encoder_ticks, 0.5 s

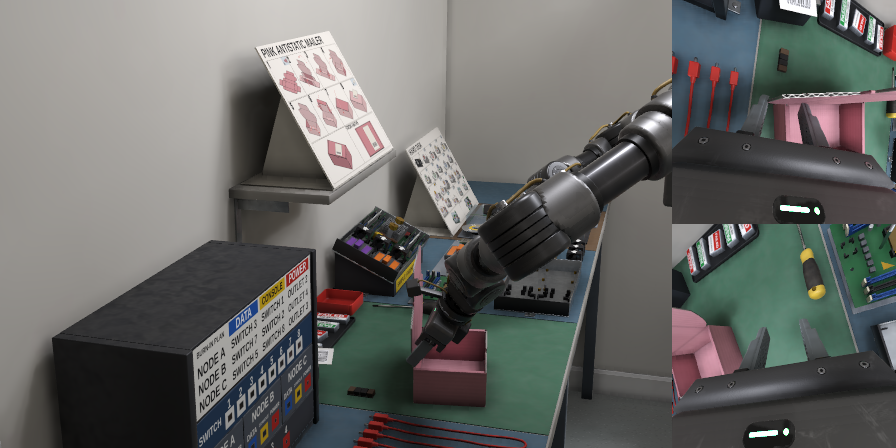R joints 47 41 -80 103 -28 -45 115, 551 -181 120, 56 25 -79, 4 -96 -28, 43. L joints 54 52 -95 107 -17 -41 119, 530 267 120, 58 -20 -79, 4 -96 28, 42. Torso joints 927. Base. Camera -28 1805 814, 41 -87 -27, -91 -42 -1
2584,2513,1137,3216,1730,1535,3357,43,2667,2641,965,3266,1852,1586,3397,42,927,0,0,2048

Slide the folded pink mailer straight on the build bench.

2584,2513,1137,3215,1729,1536,3357,43,2667,2640,965,3265,1853,1585,3397,42,927,20,0,2049
